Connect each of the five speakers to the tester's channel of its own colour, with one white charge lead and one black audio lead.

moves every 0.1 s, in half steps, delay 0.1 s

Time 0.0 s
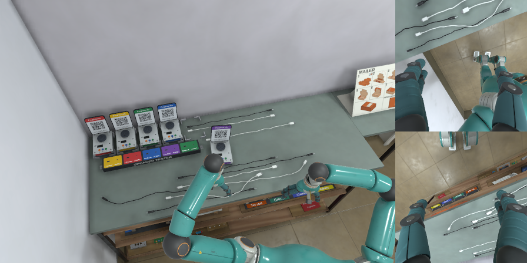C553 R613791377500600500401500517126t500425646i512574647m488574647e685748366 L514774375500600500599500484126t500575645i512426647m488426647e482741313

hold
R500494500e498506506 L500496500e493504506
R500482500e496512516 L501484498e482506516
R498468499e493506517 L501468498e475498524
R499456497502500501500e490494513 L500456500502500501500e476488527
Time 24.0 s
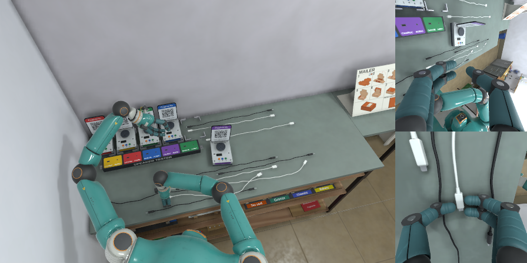C553 R456846398500600500518500402013t500482628i512513630m488512629e525773374 L459756443569572508572431501017t500518646i512483647m488483647e385747381

Ri500496501m500496501
Ri500496501m500496501
Ri500496501m500496501
Ri500496501m500496501
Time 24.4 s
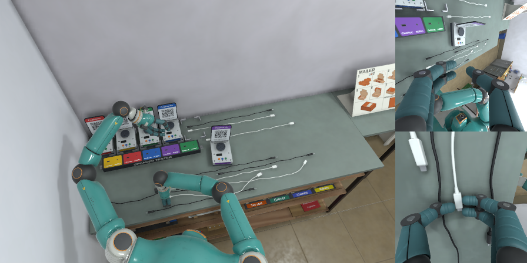C553 R456846398500600500518500402009t500481628i512508630m488507630e525773374 L459756443569572508572431501017t500518646i512483647m488483647e385747381

Rt500503500i500501500m500501500
Rt500505499i500500499m500501500
Rt500507498i500498499m500499499
Ri500497499
Rt500505499i500496499m500496499
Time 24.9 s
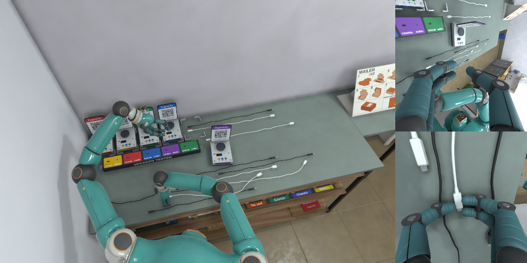C553 R456846398500600500518500402008t500484628i512509629m488508629e525773374 L459756443569572508572431501017t500518646i512483647m488483647e385747381

hold
hold
R514484503 L507502497
R526460507501498502500 L514504492
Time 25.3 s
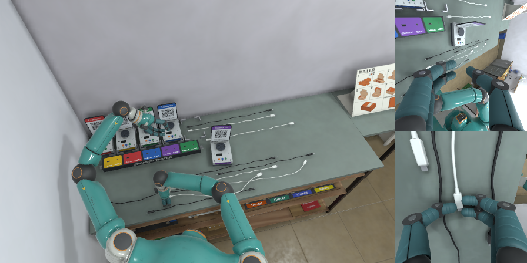C553 R456846398500600500518500402007t500484628i512509629m488507629e525773374 L459756443569572508572431501017t500518646i512483647m488483647e385747381

R538440509509492512500t500505498i500495498 L518504487
R548434509518484519500t500503499i500496499m500498500 L521506483
R553434510521482522500i500496498 L525506482
R556438511521482522500m500497499 L526508484
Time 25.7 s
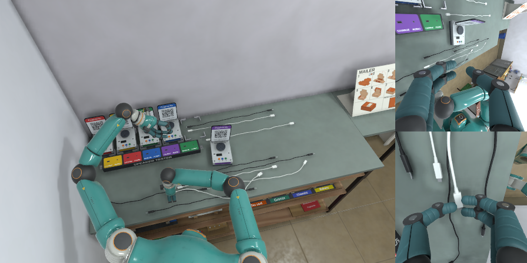C553 R464834400493599507524509403006t500484629i512509630m488507630e540766377 L463757440569572508572431501017t500518646i512483647m488483647e385747380

R556440511523480521500 L522508485
R557442510525480521500 L523508483
R557442510525482521500 L523508483
R558442512524482519500 L523508483
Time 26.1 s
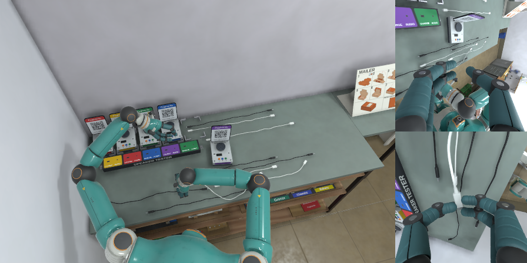C553 R476821403475594523534531411006t500484629i512508631m488507630e564760376 L468759436569572508572431501017t500518646i512483647m488483647e384748380

R561446513526482518500 L523508483
R561446513528484517500e596484455 L523508483
R561446513528486517500e592484448 L523508483
R561446513528484517500 L523508483
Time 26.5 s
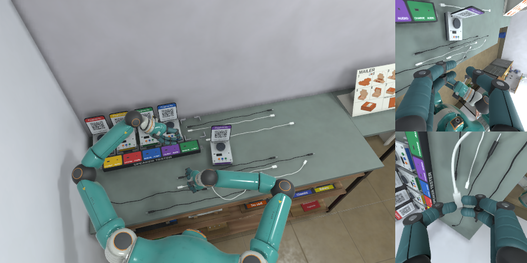C553 R489808406458583537539553425006t500484629i512508631m488507630e586757368 L474760433569572508572431502017t500518646i512483647m488483647e385748381

R561448513529484515500 L524508484
R561450513531486514500 L524508484
R561450513532488516500 L523506483
R560450516529490515500 L523508483
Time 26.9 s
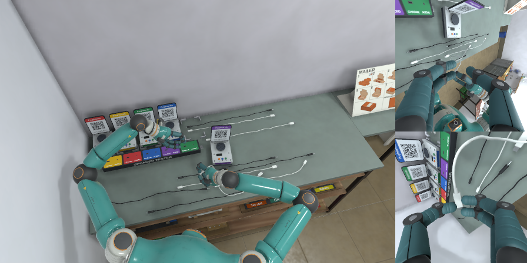C553 R502795409445567549539573444006t500484629i512508631m488506630e604755354 L479762429569572508572431502017t500518646i512483647m488483647e385749381

R552458512519492510500 L523508483
R538468511513492499500e524474463 L523508483
R520484507528478479500e510472481 L521508483
R505496502546458459500 L521508483
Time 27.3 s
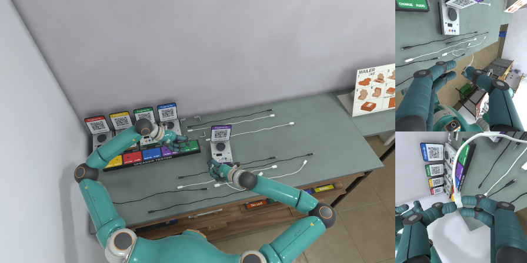C553 R514785412437554556538584460006t500484629i512508631m488506630e614752342 L484764425569572507572431502017t500518646i512483647m488483647e386749382

R500500500556450451500 L523508483
R500500500559448448500 L525510480
R500502500559448448500t500505497 L523510481
R500500500559448448500i500496498 L521508481
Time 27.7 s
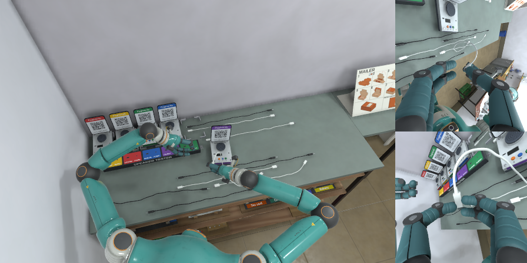C553 R514785412437554556573566518006t500484629i512508631m488506630e614747341 L490766420569572507572431502017t500518646i512483647m488483647e388750383

R500500500559448448500i500495498m500497498e496476500 L521508483
R500500500559448448500 L523510483e508492503
R500502500559448448500 L521512481e508494503
R500498500559448448500 L521506481
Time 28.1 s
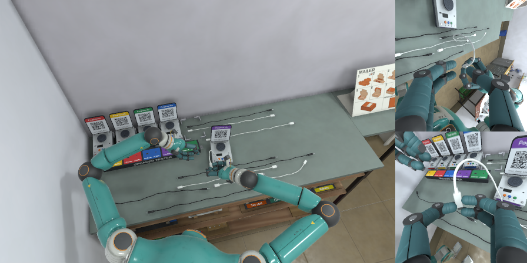C553 R514785412437554556575522562006t500484629i512508631m488506630e614743341 L494768417569572507572431502017t500518646i512483647m488483647e390749384

R502502499557448448500 L521514481
R500500500557448448500 L519510482
R500502500559448448500 L514510486
R500500500554452452500 L511508489
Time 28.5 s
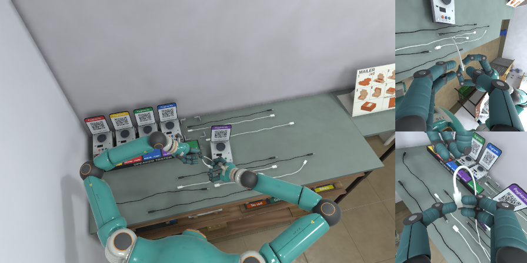C553 R514785412437554556543464583006t500484629i512508631m488506630e613739340 L498770413569572507572431502017t500518646i512483647m488483647e391749385

R500500500534470470500
R500500500 L501502497
R500500500501498497500i500496498m500498499
Rt500504498
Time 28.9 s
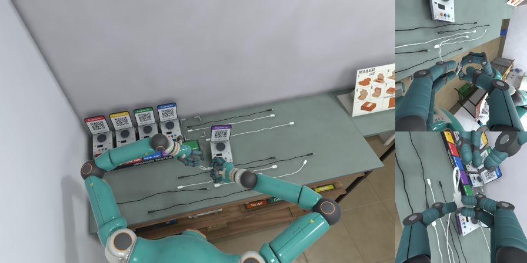C553 R514785412437554556512436576006t500484629i512508631m488506630e612737340 L500771411569572507572431502017t500518646i512483647m488483647e392750385

hold
hold
hold
hold
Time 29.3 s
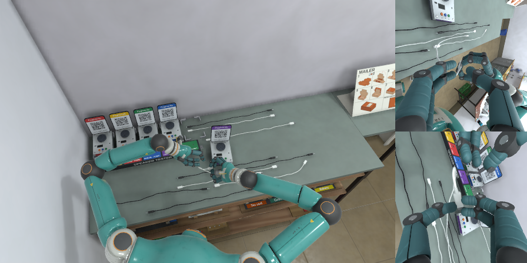C553 R514785412438555556512436576006t500484629i512508631m488507630e612737340 L500771411569572507572431502017t500518646i512483647m488483647e392750385

hold
hold
hold
hold
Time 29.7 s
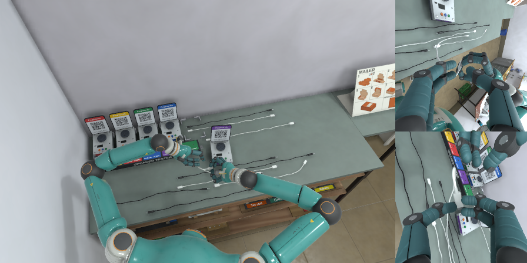C553 R514785412438555556512436576006t500484629i512508631m488507630e612737340 L500771411569572507572431502017t500518646i512483647m488483647e392750385

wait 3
L509516496514494508500
L518532491525488514500
L521526492527486515500
L519514495522488513500
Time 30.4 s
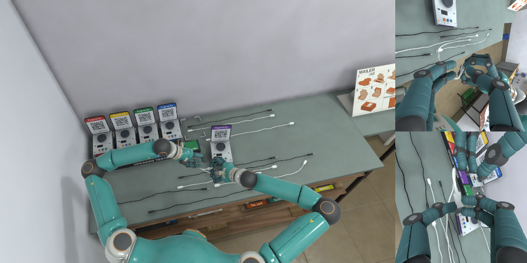C553 R514785412438555556512436576006t500484629i512508631m488507630e612737340 L502775411564575517576435499017t500518646i512483647m488483647e393748386

L517510489514492508500
L516510481
L514510480
L515510484
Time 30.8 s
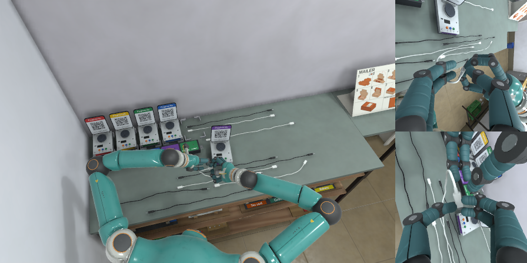C553 R514785412437555556512436576006t500484629i512508631m488507630e612737340 L505778409558576529580440497017t500518646i512483647m488483647e398746388

L519512493
L518512502
L513510506
L508506505
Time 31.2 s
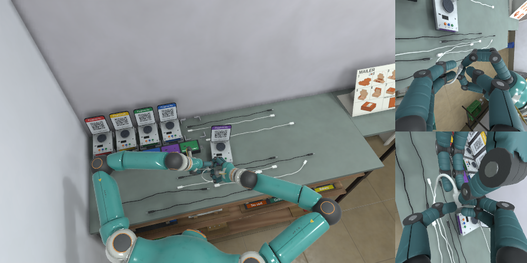C553 R514785412437555556512436576006t500484629i512508631m488507630e612737340 L509780407558576529580440497017t500518646i512483647m488483647e402747390

hold
L503502501
Li500504500m500505500
Li500505500
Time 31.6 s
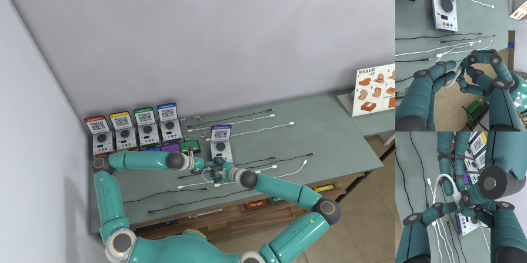C553 R514785412438555556512436576006t500484629i512508631m488507630e612737340 L510781408558576529580440497017t500518646i512483647m488483647e403747390

Li500505500m500503500
Li500506500m500500499
Li500505500
Li500506500
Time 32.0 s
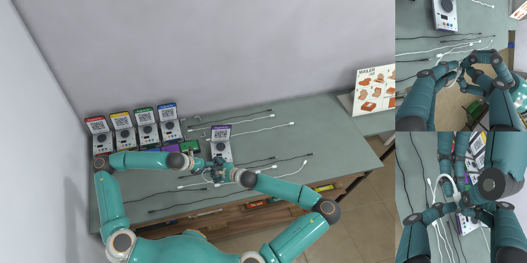C553 R514785412437555556512436576006t500484629i512508631m488507630e612737340 L510781408558576529580440497014t500518646i512488647m488485647e403747390

Li500506500
Lt500496499i500503498m500503499
Lt500486495i500510495m500511497
L500500500t500476488i500518490m500519492
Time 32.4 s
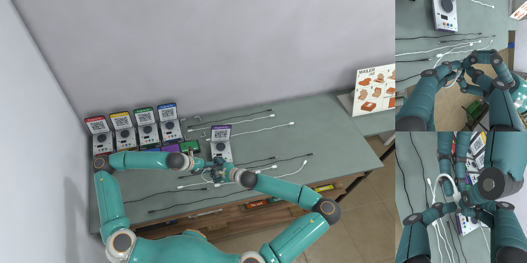C553 R514785412437555556512436576006t500484629i512508631m488507630e612737340 L510781408558576529580440497011t500517645i512492647m488484646e403747390

Lt500471483i500524487m500524489
Lt500474485
Lm500521490
Rm500497498 Lt500478487
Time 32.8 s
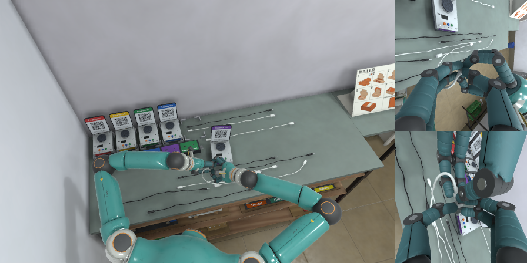C553 R514785412437555556512436576005t500486628i512509631m488507631e612737340 L510782408558576529580440497000t500508642i512495645m488490645e403747390

Rt500503499i500494497
Rt500501500i500495498m500498498
Li500521489
hold
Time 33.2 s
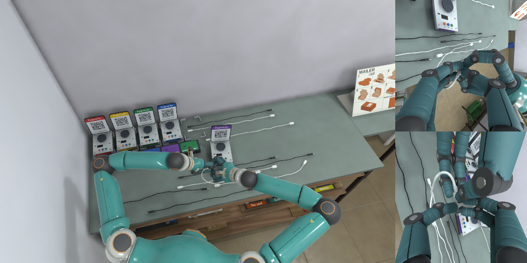C553 R515785412437555556512436576005t500486628i512510631m488506631e612737340 L510782408558576529580440497000t500507642i512496645m488490645e403747390

Li500520489
Rt500503500i500494498m500497498 Lt500486492i500512493m500515493
Lt500500499i500498499m500503498
Lt500510504i500487502m500495501
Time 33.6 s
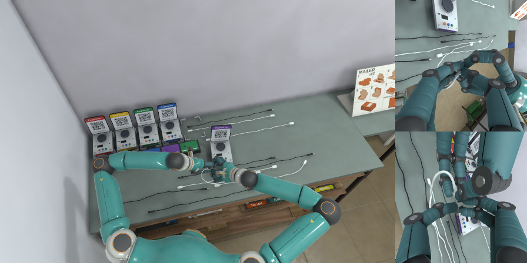C553 R515785412437555556512436576005t500486628i512510631m488506630e612737340 L510782408558576529580440497000t500507642i512497645m488489646e403747390

Lt500512504i500486502m500494501
Rt500503499i500492496m500498499 Lt500513504i500486502m500494501
Rt500503499i500490495m500498500 Lt500511503i500492501m500495501
Rt500502500i500491495m500500501 Lt500507502i500498500
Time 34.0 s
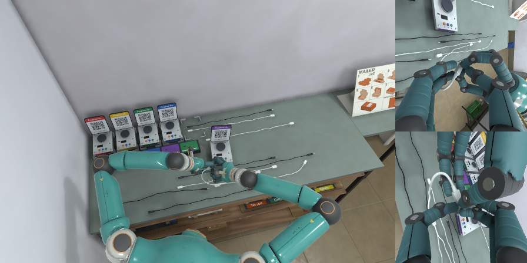C553 R514785412437555556512436576002t500487629i512509632m488503629e612737340 L510781408558576529580440497018t500518645i512483646m488483647e403747390

Ri500492495m500499500 L497498499t500500501i500501500m500499500
L481486488499502498500t500497499m500501500
Rt500503499 L465472481499502496500
Ri500492495 L460472509492504495500i500501500
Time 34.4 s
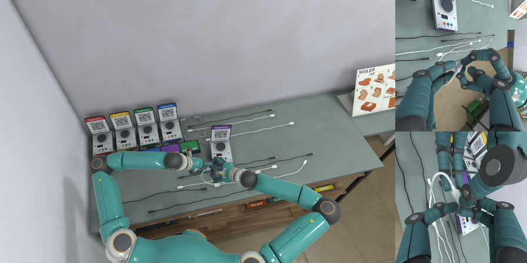C553 R514785412437555556512436576002t500486629i512509632m488503629e612737340 L508779406559576528579439496021t500520646i512482647m488481647e401747389

Ri500493495 L466478539481510490500m500502499
Ri500492495 L474476538473514487500
L480470520473514485500
Rt500503498 L490478508483508489500
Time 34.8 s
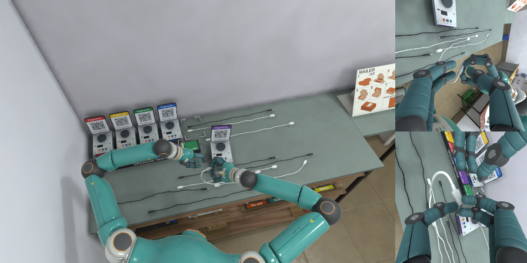C553 R514785412438555556512436576002t500486629i512509632m488502629e612737340 L500772411568573510573432501018t500519645i512483646m488483646e392749385

Ri500491494 L496492501
hold
hold
Rt500504498 L496540478493488494500e475508486
L493572460487474488500
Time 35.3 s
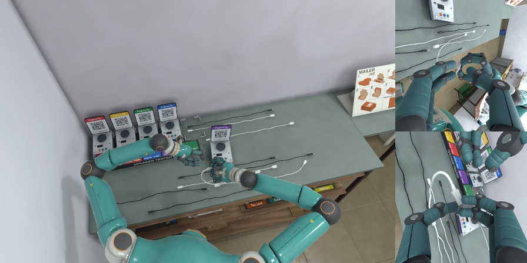C553 R514785412437555556512436576002t500486629i512508632m488502629e612737340 L500771412569572507572430502018t500519645i512483646m488483646e392750385

Rm500499499 L499554470485468484500
L514522491485468484500
L521502494485470484500
L524498484485470484500
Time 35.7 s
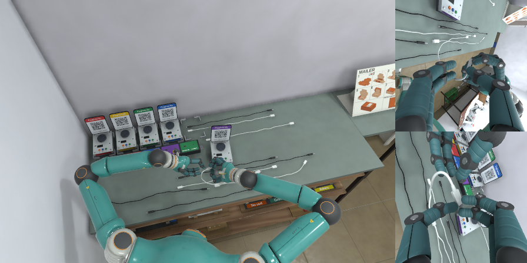C553 R514785412438555556512436576002t500486629i512508632m488502628e612737340 L501781406574565516561425524018t500519645i512483646m488483646e385753382

L523496483485468484500
L523496487486470486500
L523500498490482491500
L519506506
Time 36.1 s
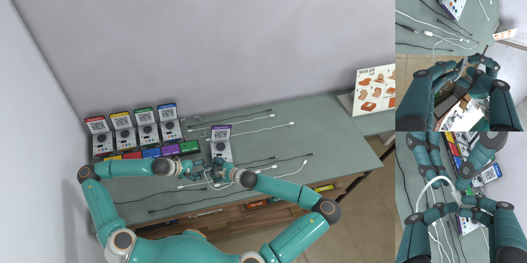C553 R514785412437555556512436576002t500486629i512508632m488502628e612737340 L506781404576559527545422544018t500519645i512483646m488483646e388755383

L514508508
L509506507
hold
hold
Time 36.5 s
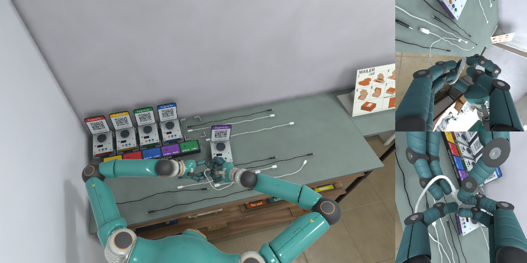C553 R514785412437555556512436576002t500486629i512509632m488502628e612737340 L509782405576559528543423547018t500519645i512483646m488483646e391757385

Lt500496500i500504500m500504500
Lt500495500i500505500
Lm500504500
Lt500495500i500505500m500505500
Lt500495500i500505500m500505500
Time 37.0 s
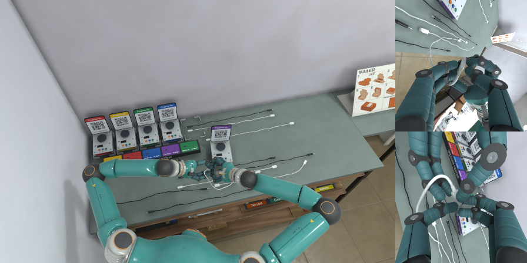C553 R514785412437555556512436576002t500486629i512509632m488502628e612737340 L509782405576559528543423547010t500514645i512487647m488486646e391757385

Lt500495500i500505500m500505500
Lt500495500i500505500m500505500
Lt500500499i500501500m500505500
Lt500501500m500505500
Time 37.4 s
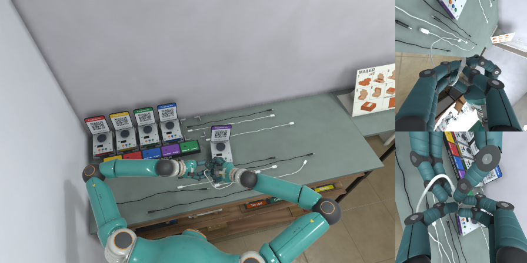C553 R514785412437555556512436576002t500486629i512509632m488502628e612737340 L509782405576559528543423547002t500510646i512491647m488491647e391757385

Li500500499m500506499
Rt500503499i500491493 Lm500506500
Lt500499500i500501500m500503500
Lt500490496i500508497m500506497
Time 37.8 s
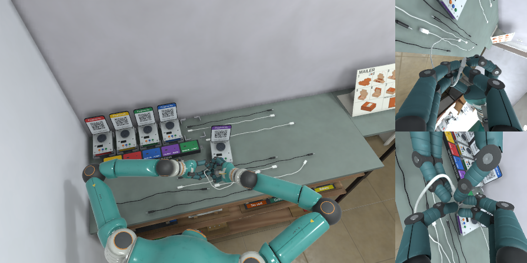C553 R514785412437555556512436576002t500486629i512509632m488502628e612737340 L509782405576559528543423547001t500512646i512491647m488496647e391757385

Lt500484492i500513494m500510494
Li500513495
hold
Lt500487494i500513495
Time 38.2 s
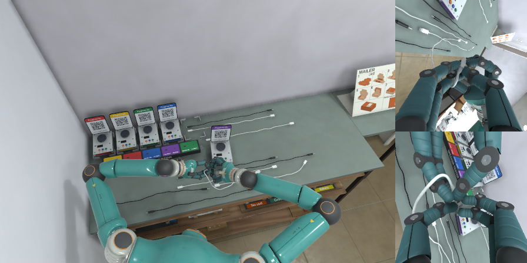C553 R514785412437555556512436576002t500486629i512508631m488502628e612737340 L509782405576559528543423547000t500508644i512492646m488501644e391757385

Lt500486493
Li500514494m500508496
Rt500503499i500493495 Lt500485493
Rt500501500i500498499 Lt500484492i500515493m500509496
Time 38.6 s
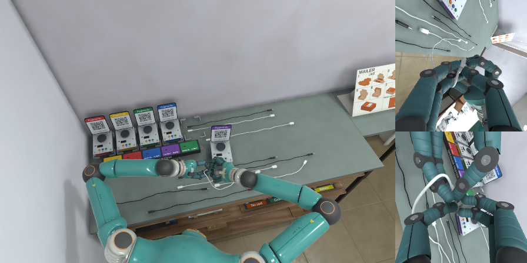C553 R514785412437555556512436576002t500486629i512508631m488502628e612737340 L509782405576559528543423547000t500508644i512492647m488501644e391757385

Rt500499500i500501500m500501500 Li500516493
Rt500498500i500502500m500502500 Lt500483491m500509495
Rt500496500i500504500m500504500 Lm500510495
Rt500495500i500505500m500505500 Lt500482490i500517492m500510494
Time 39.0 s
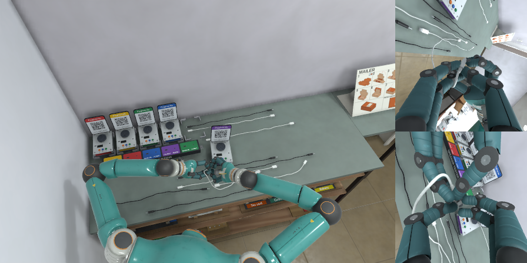C553 R514785412438555556512436576004t500485630i512509631m488502628e612737340 L509782405576559528543423547000t500508644i512492647m488501644e391757385

Rt500491501i500511500m500516502 Li500518492
Rt500495500m500515502 Lt500481490m500511494
Rt500498500 Lt500481489i500519491
Rm500506501 Lt500480489m500511494
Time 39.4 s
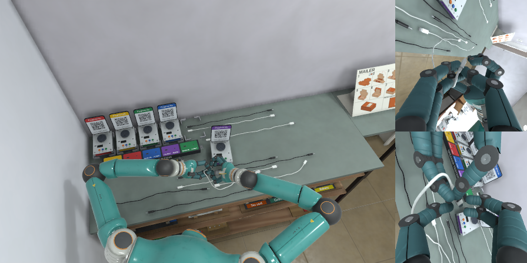C553 R514785412438555556512436576021t500477630i512518631m488514630e612737340 L509782405576559528543423547000t500507644i512492647m488502644e391757385

Lt500480488m500512493
Lt500479488i500520490
Rm500501500 Lm500513493
Lt500479487i500521489
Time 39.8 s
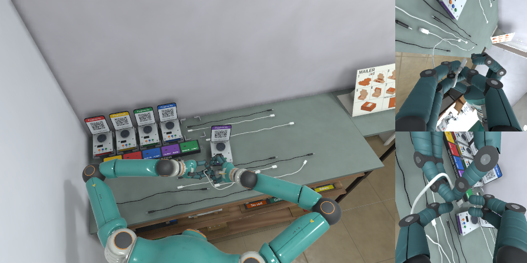C553 R514785412437555556512436576025t500478630i512521631m488520630e612737340 L509782405576559528543423547000t500507644i512492647m488502644e391757385

Lt500478487m500513492
Li500522489m500514492
Lt500477486
Lt500476485i500523488m500514491
Lm500515491 B504496500
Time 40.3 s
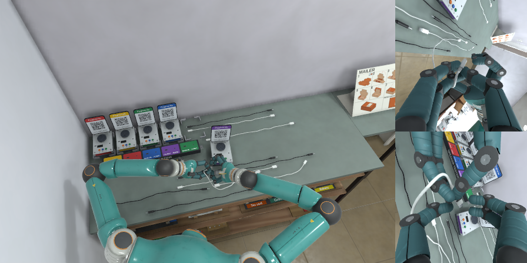C553 R514785412437555556512436576025t500478630i512521631m488520630e612737340 L509782405576559528543423547000t500507644i512492647m488503644e391757385

Li500524488 B512490500
Lt500475484i500524487 B520483500
Lm500516490 B527477500
Lt500474483i500525486 B532471501
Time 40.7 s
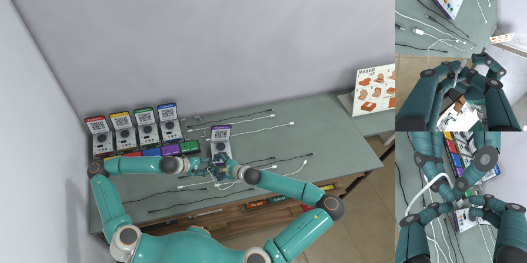C553 R520785417438555556512436576025t500478630i512521631m488520630e616737344 L515782410576559528542423547000t500506644i512492647m488503644e395757389

B536468501
L503500501 B537467500
B537468500
B535470500
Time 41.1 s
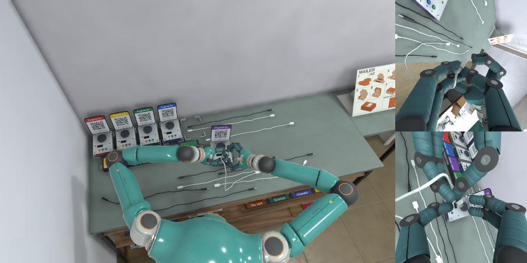C553 R537785431437555556512436576025t500478630i512521631m488520630e632737357 L532782424576559528543423547000t500506644i512492647m488503644e411757402

B532473500
B526477500
B519483501
B511490501
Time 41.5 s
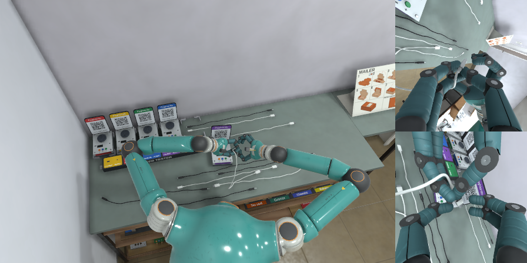C553 R550785443437555556512436576025t500478630i512521631m488520630e646737370 L545782436576559528543423547000t500506644i512492647m488503644e425757414

hold
hold
hold
hold
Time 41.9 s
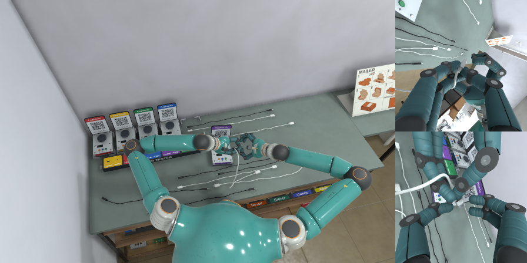C553 R551785444437555556512436576025t500478630i512521631m488520630e649737372 L546782437576559528542423547000t500506644i512492647m488503644e428757417

hold
hold
hold
R522510500499500498500 L493494492501502502500
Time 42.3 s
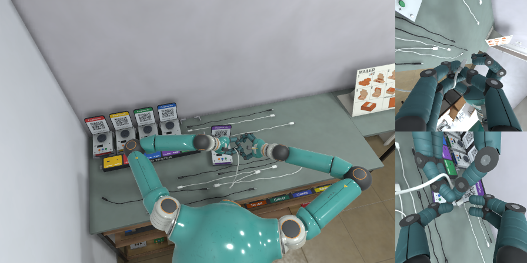C553 R551785444437555556512436576025t500478630i512521631m488520630e649737372 L546782437576559528542423547000t500506644i512492647m488503644e428757417

R544522503495498493500 L487490483503504503500
R554530501489496483500 L487488482504508505500
R553534499486496473500 L487490482505514509500
R548540497482494470500 L485488482508516510500
